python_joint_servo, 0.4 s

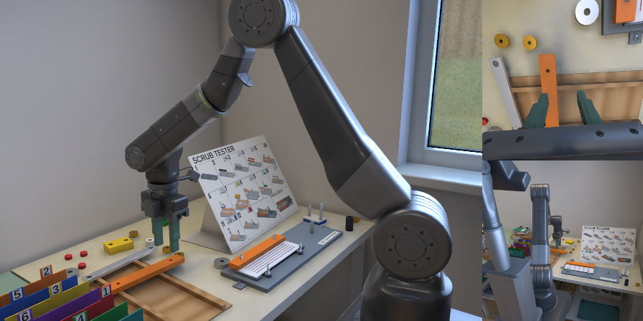R joints -16 43 84 0 53 -73, 574 76 93, 0 0 -100, -100 3 0, 43. Torso joints 442. Base. Camera -115 690 508, 59 -77 -24, -80 -61 -1
arm.servo_j([-0.273, 0.745, 1.466, 0.000, 0.926, -1.269])
arm.gripper.move(0.043)
torso.move(0.442)
base.move(0.000, 0.000, 0.000)

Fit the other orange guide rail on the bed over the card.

arm.servo_j([-0.317, 0.824, 1.349, -0.002, 0.969, -1.167])
